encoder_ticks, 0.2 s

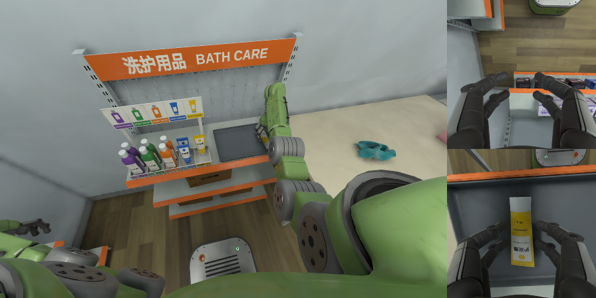R joints 17 39 33 28 124 139 21, 601 -364 35, -16 0 -99, 3 100 0, 48, tips 18 -32 146, 18 32 147, -18 32 146, -18 -32 147. L joints 63 -7 84 35 59 -147 -4, 286 596 76, 0 0 -100, -100 0 0, 42, tips 19 29 146, 18 -29 147, -18 -29 146, -18 29 147. Torso joints 694. Base. Camera 106 -15 669, 58 -13 -80, -21 -98 0
2239,2488,2423,2372,3460,3634,2286,48,18,-32,146,18,32,147,-18,32,146,-18,-32,147,2766,1965,3005,2450,2724,379,2001,42,19,29,146,18,-29,147,-18,-29,146,-18,29,147,694,0,0,2048

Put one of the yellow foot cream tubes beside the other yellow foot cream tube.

2239,2486,2397,2388,3479,3608,2306,48,18,-31,146,18,32,147,-18,32,146,-18,-32,147,2766,1964,3005,2450,2724,379,2001,42,19,29,146,18,-30,147,-18,-29,146,-18,29,147,694,0,0,2048
